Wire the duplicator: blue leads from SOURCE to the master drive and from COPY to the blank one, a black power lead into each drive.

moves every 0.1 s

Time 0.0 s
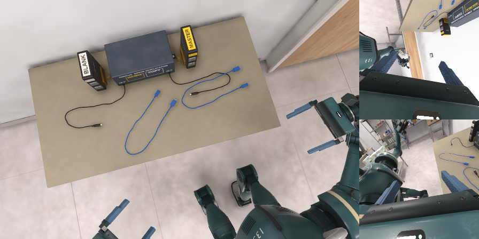C581 R588673268416537460465520591110e668716268 L469672210559541569443460572110e453713134

hold
R500498500 L500498500
R500493500e500493500 L500493500e500493500
R500487500e500486500 L500487500e500487500
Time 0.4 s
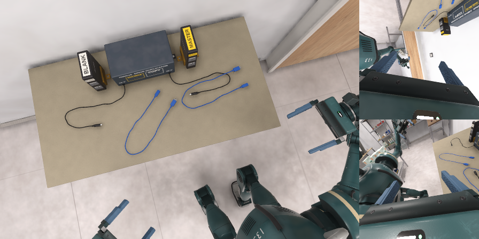C581 R588671268416537460465520591110e668714268 L469670210559541569443461572110e453711134

R500481500e500481500 L500481500e500481500
R500476500e499477501 L500476500e499476500
R500474500e498475502 L500474500e499474500
R500477500e499478501 L500477500e500477500
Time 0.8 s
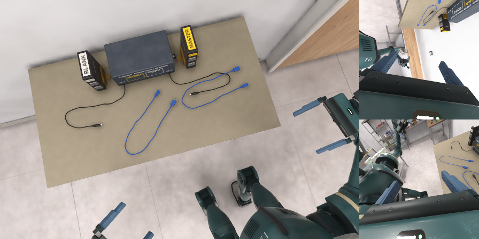C581 R588661268416537460465520591110e668705269 L469660210559541569443461572110e452702134

R500478500e500478500 L500477500e500478500
R500478500e500478500 L500478500e500478500
R500478500e500478500 L500479500e500479500
R500479500e500479500 L500479500e500479500
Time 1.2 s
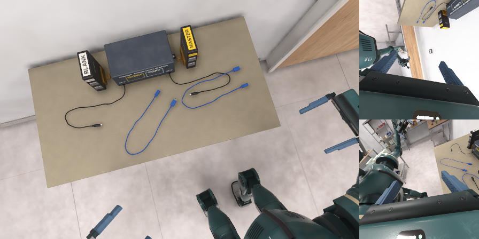C581 R588652268416537460465520591110e668696269 L469651210559541569443461572110e452692134

R500479500e500479500 L500479500e500479500
R500480500e501480499 L500480500e500480500
R500479500e501479499 L500480500e500480500
R500479500e500479500 L500479500e500479500
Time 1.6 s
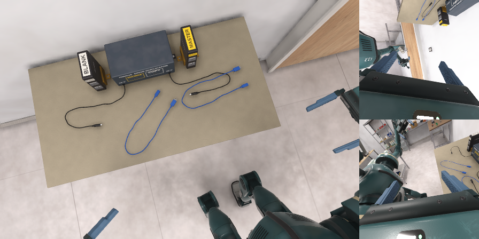C581 R588643268416537460465520591110e668687269 L469642210559541569443460572110e452684134

R500479500e500479500 L500478500e500478500
R500481500e501480499 L500480500e500480500
R500485500e502483498 L500485500e501485500
R500491500e502489498 L500492500e501491500
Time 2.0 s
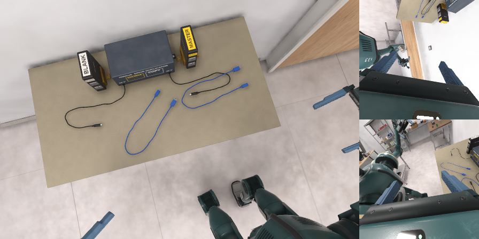C581 R588635268416537460465520591110e668679268 L469634210559541569443460572110e453675134

hold
hold
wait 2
L500499500
B501501500
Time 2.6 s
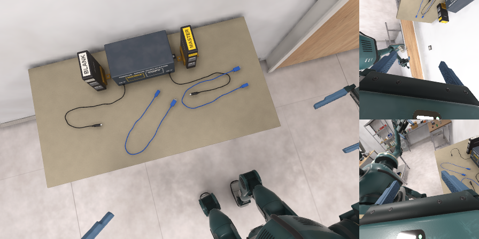C581 R588635268416537460465520591110e668678268 L469634210559541569443461572110e453675134

B503504499
B506508498
B509512496
B512517495
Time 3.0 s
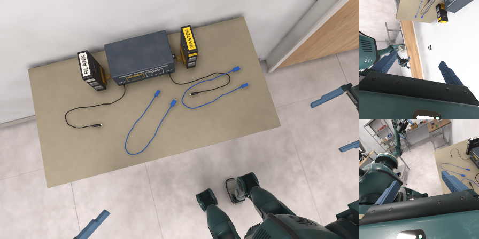C581 R585635269416537460465520592110e665678268 L465634212559541569443460572110e449675136

B516522494
B519525493
B521528492
B523531492
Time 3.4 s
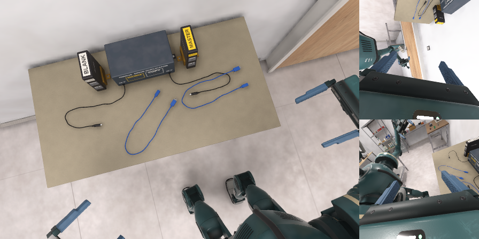C581 R574635272415537462467520592110e655678270 L454634218561541568445460573110e436675142

B525534491
B527536490
B528537489
B529538489
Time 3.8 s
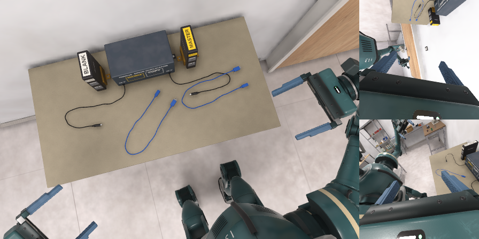C581 R559635277414537464470520593110e640678272 L437634226563541566447460575110e417675151

B529539489
B529539489
B528538490
B527536490
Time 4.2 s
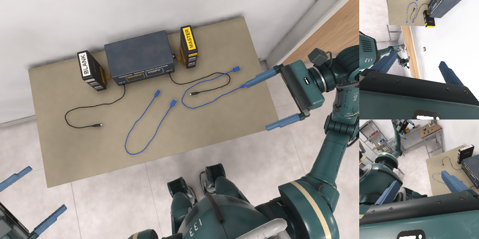C581 R543635283413537467473520594110e623678276 L419634236565541564449461577110e397675161

B526535490
B525532491
B523530492
B520527493
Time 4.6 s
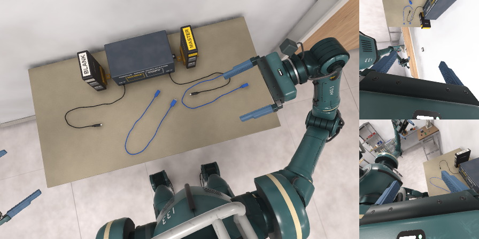C581 R529635288412537469475520595110e609678279 L404634245567541562451461578110e380675170

B517523493
B514519494
B511515496
B508511497
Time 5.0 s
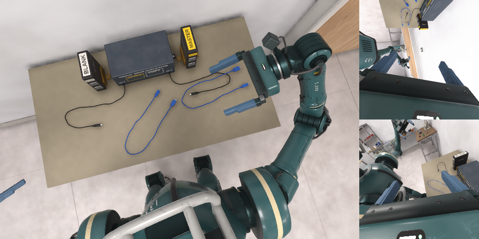C581 R521635292412537471477520595110e601678281 L395634250568541561453461579110e369675176

B505506498
hold
hold
hold
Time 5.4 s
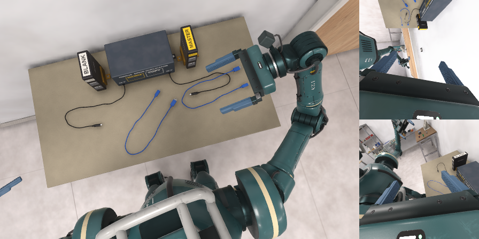C581 R519635292412537471477520595110e599678281 L394634251568541561453461579110e368675178

hold
hold
L501503515500499493500
L503506531499498486460
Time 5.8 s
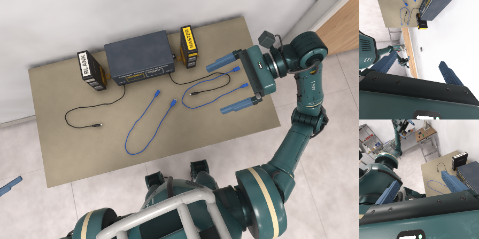C581 R519635292412537471477520595110e599678281 L394634253569539561451462579110e368675178

L506511546499497479460
L508513555500496475460
L507517557500493473500
L505519556499490473500e500502503
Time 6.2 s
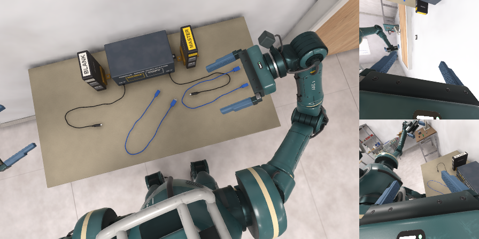C581 R519635292412537471477520595110e599678281 L397640275575515565438482576110e368675179

L504523551497487473500e501506503
L502526547496485474460e502511504
L501529541495483475460
L500531535495482477460
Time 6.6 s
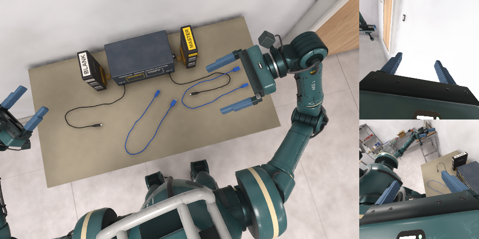C581 R519635292412537471477520595110e599678281 L398650295562493578423513562080e368679180

L499535529494481478460
L498538524492480479460
L497540518491480479463
L496541513490481480500
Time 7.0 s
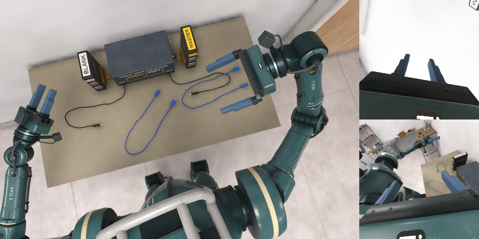C581 R519635292412537471477520595110e599678282 L397666305534487593418543537044e370685180

L496542509488481480500
L496542506487482481500
L494542502485482482500
L493543499484483483500
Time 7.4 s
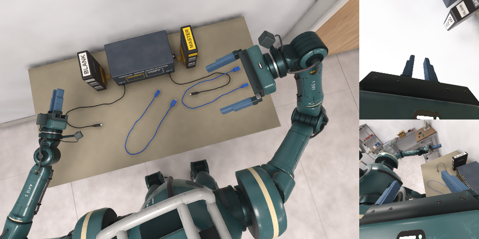C581 R519635292412537471477520595110e599678282 L395684308506499600428570505025e369682181

L494543497482485483500
L496543497480487483500
L497541497479488484500
L498540496478489483500
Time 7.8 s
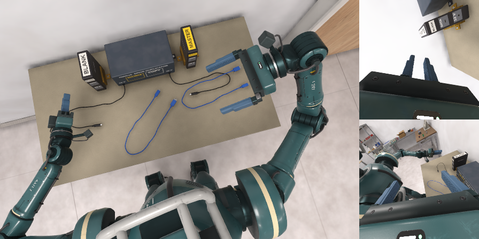C581 R519635292412537471477520595110e599678282 L393701307489527596450581471025e368681186

L499539495478491483500
L500538494478493483500
L501536494477494483500
L502534493477494482500
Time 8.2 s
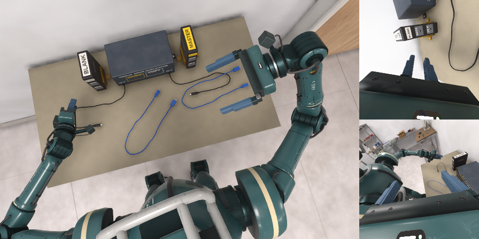C581 R519635292412537471477520595110e599678282 L392718305490559580475576440025e368682192

L504533492477496481500
L504532491477497481500e504509515
L504530490478498481500
L505528488478498480500
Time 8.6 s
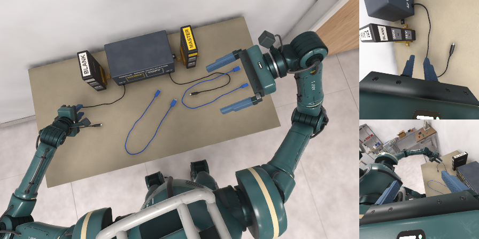C581 R519635292412537471477520595110e599677281 L394731301506583556497556417025e369685198

L505526487479499480500
L506525486480500479500
L506524484480501478500
L505522483481501478500
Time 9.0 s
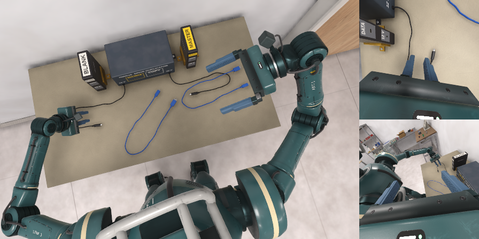C581 R519635292412537471477520595110e599677281 L396742295533590530510528404025e372689204

L505518484483500480500
L504515486486500483500
L503511489489501487500
L502508492492501491500
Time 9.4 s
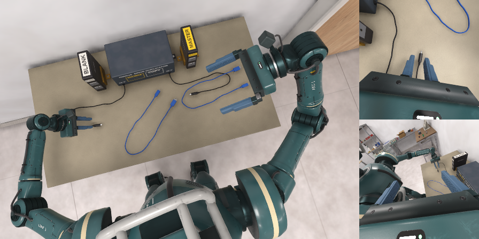C581 R519635292412537471477520595110e599677281 L398749289555583511513504401025e375693209

L501505496496500495500
hold
hold
hold
hold
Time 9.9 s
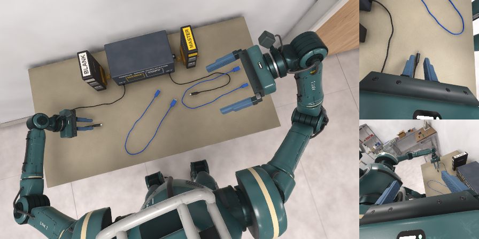C581 R519635292412537471477520595110e599677281 L398750288559581508513500401025e376694210

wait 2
L501501500
L501503500
L502505500
L502506500
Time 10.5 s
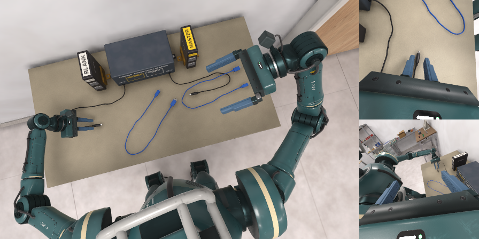C581 R519635292412537471477520595110e599677281 L398751288559581508513500401025e376695210

L502506500
L502506501
L502506501
L501506501
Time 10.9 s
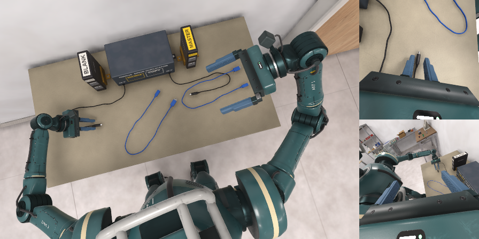C581 R519635292412537471477520595110e599677281 L399753289559581508513500401025e377696211

L501505500
L502505500
L501505500
L500506500
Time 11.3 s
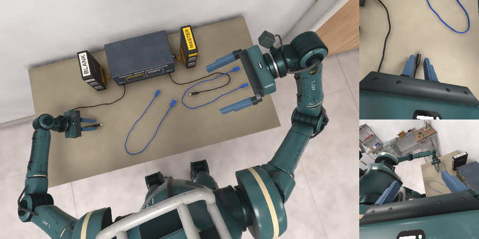C581 R519635292412537471477520595110e599677281 L400756289559581508513500401025e377697211

L500506500
L500506500
L500505500
L500505500
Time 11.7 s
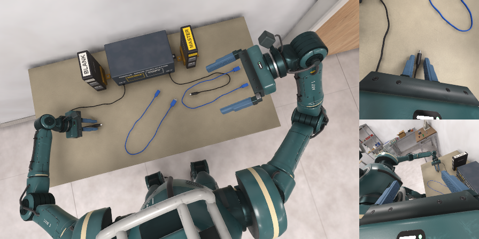C581 R519635292412537471477520595110e599677281 L400758289559581508513500401025e378698212

L500504500
L500504500
L500504500
L500500500
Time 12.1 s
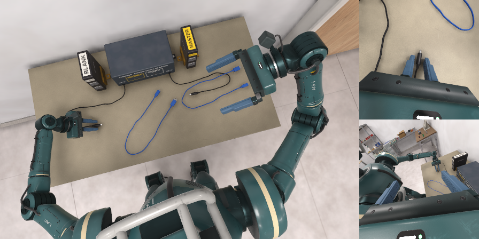C581 R519635292412537471477520595110e599677281 L400759289559580508513500401025e379698212

hold
hold
hold
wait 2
L500500500500500500493
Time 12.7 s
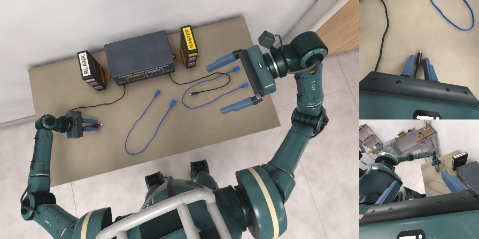C581 R519635292412537471477520595110e599677281 L400759289559581508513500401025e378698212

hold
hold
hold
L500500500500500500483
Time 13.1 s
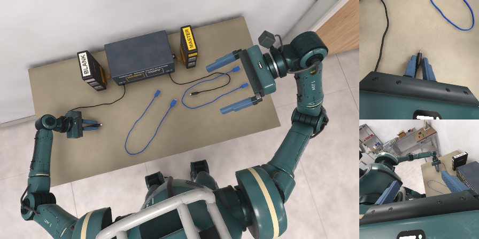C581 R519635292412537471477520595110e599677281 L400759289559581508513500401013e378698212

hold
hold
hold
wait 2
L500489500
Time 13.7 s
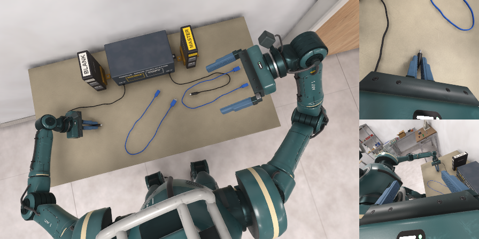C581 R519635292412537471477520595110e599677281 L400759289559581508513500401011e378698212

L501478501500498500500
L503473505500489500500
L507476509500479500500
L509484511500474500500
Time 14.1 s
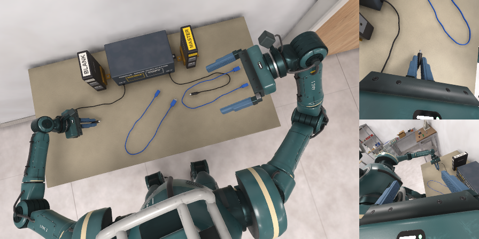C581 R519635292412537471477520595110e599677281 L402749291555581520533500406011e375695207

L509492511500473499500
L508496511500472499500
L507498511500472500500
L507499511500472501500
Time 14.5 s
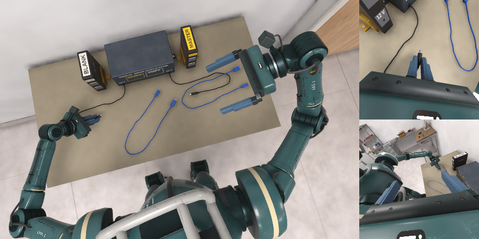C581 R519635292412537471477520595110e599677281 L405747296543581540568500426011e374694200

L507500510499472500500
L507499510500472500500
L507499510500472500500
L507498510500472500500
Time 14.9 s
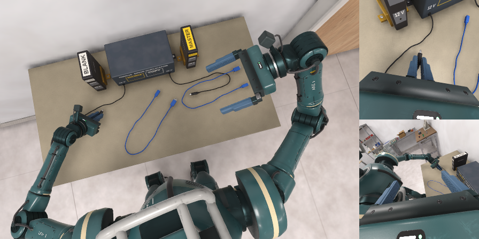C581 R519635292412537471477520595110e599677281 L408747300524581554591500459011e374695198

L506499509500472500500
L505499509500472500500
L505499511500472500500
L504501515500471500500
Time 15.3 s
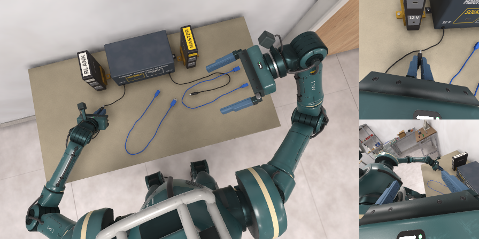C581 R519635292412537471477520595110e599677281 L410747304501581559600500498011e380703201

L502502521500472500500
L498505527500479500500
L496507530500487500500
L495507525
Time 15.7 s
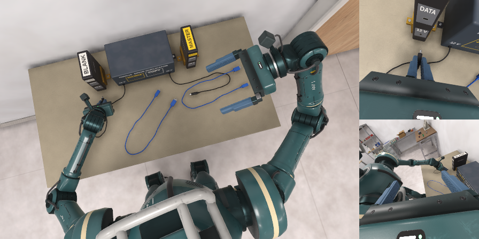C581 R519635292412537471477520595110e599677281 L410749316486581557597499525010e391712213

L496505517e505499515
L497503509e500497508
L499501503
hold
hold
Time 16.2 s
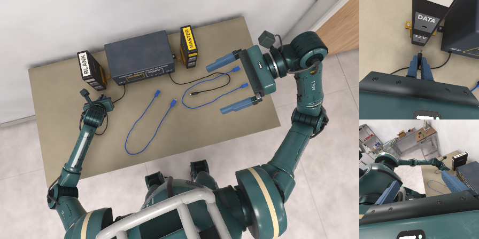C581 R519635292412537471477520595110e599677281 L409750319485581557597500525011e392712217

hold
hold
hold
L499500501
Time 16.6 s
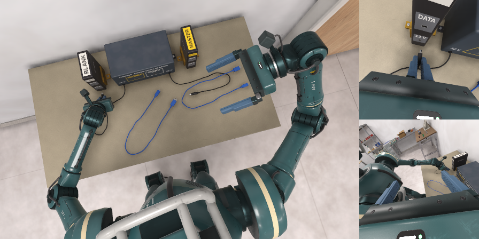C581 R519635292412537471477520595110e599677281 L409750319486581557597500525010e392712217

L497499502
L496498503
L495499504
L495499504
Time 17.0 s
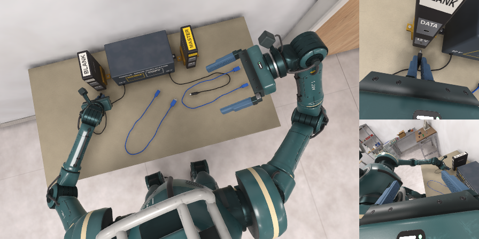C581 R519635292412537471477520595110e599677281 L407749320485581557597500525011e391711217

L496498504
L496498504
L497499504
L498500505
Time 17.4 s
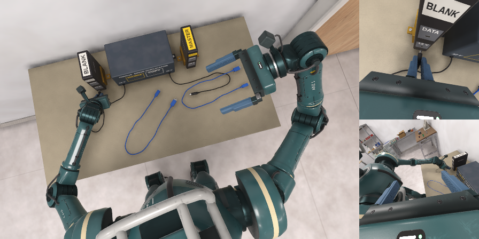C581 R519635292412537471477520595110e599677281 L405749322486581557597500525011e391711218

L499500505
L499500505
L499500505
L499500506
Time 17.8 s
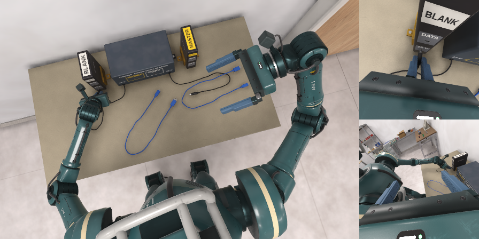C581 R519635292412537471477520595110e599677281 L405749324486581557597499525011e392710220

L499500506
L498500506501499501500
L498500507
L497500508
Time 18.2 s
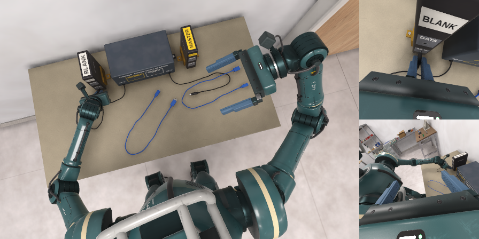C581 R519635292412537471477520595110e599677281 L405749325485581557597500526011e393710222

L497500509
L496500511
L496500512
L496500511
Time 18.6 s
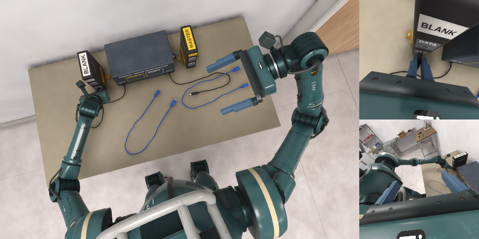C581 R519635292412537471477520595110e599677281 L404749327485582556597500525011e394710223

L499500501501500500500
hold
hold
hold
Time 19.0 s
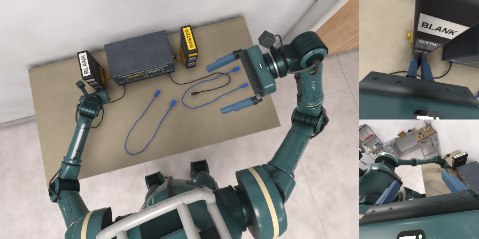C581 R519635292412537471477520595110e599677281 L404749327486581556597500525011e393710223

hold
hold
L499499500501500501500
L500499498
hold
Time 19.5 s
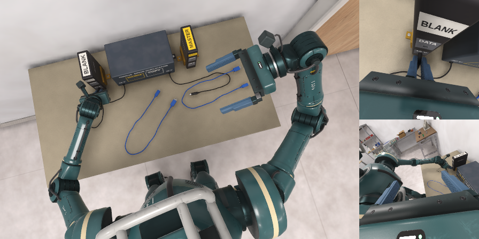C581 R519635293412537471477520595110e599677281 L404749327485581557597500525011e393710223

hold
hold
L500499499
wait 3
L500500500
hold
hold
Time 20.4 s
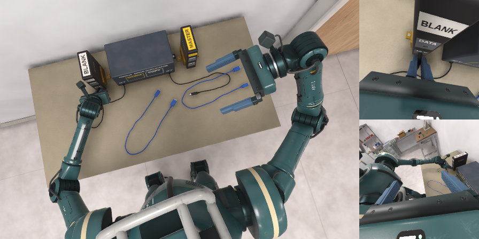C581 R519635292412537471477520595110e599677281 L404749327485581557597500525011e393710223

hold
L500500500500500500513
hold
hold
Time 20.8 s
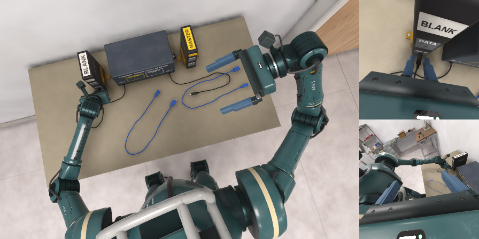C581 R519635292412537471477520595110e599677281 L404749327485581557597500525024e393710223

hold
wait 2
L502489492
L506478484500501500500
L519474480500504500500
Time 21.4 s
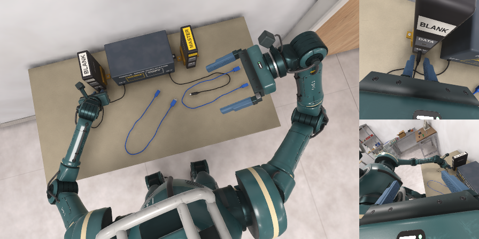C581 R519635292412537471477520595110e599677281 L406745323485581557597500525024e391710221

L534478482500508500507
L545485487500512500500
L550492492500514500500
L553498495500515499500
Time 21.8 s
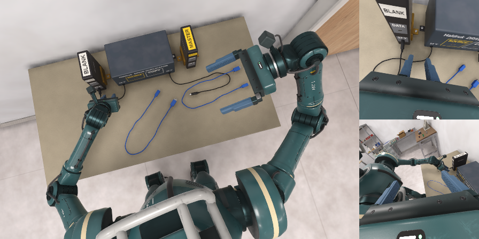C581 R519635292412537471477520595110e599677281 L423738317494581559600500509031e392711220

L554500497500516499500
L554501497500516500500
L553501497500516500500
L553502497500516500500
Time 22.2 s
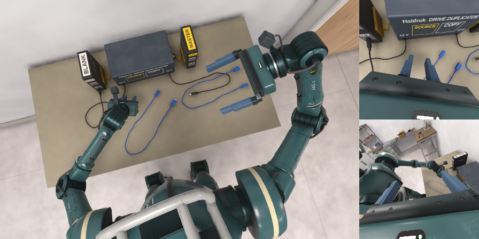C581 R519635292412537471477520595110e599677281 L445738316508581559599500487031e399713225

L554504496500516499500e516503514
L553505495500515499500
L552506495500515500500
L552509495500515500500
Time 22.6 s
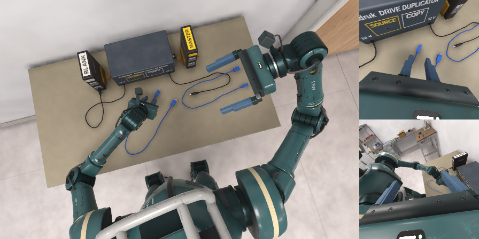C581 R519635292412537471477520595110e599677281 L468741314521581555594500465031e406715231

L550512496501515499500
L542517497501512499500
L532520498500509500500
L519520500500505500500
